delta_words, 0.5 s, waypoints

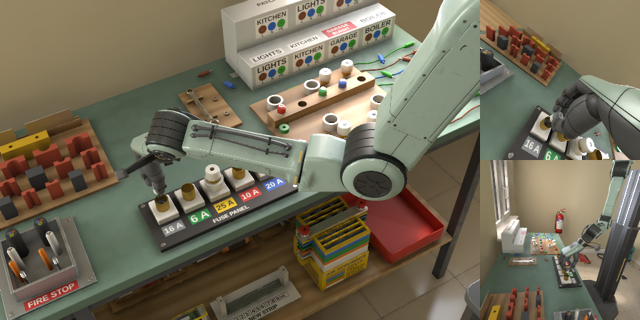R -232 861 788, 0 100 0, -46 0 89, 13, tips 19 39 148, 31 71 150, 8 72 150, -13 52 67. Base. Camera 975, -4 71 70, 100 6 0

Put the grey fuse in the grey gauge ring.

R right 2 down 29 tipaway 0 close 13t501510498i499495499m500495498r500499500
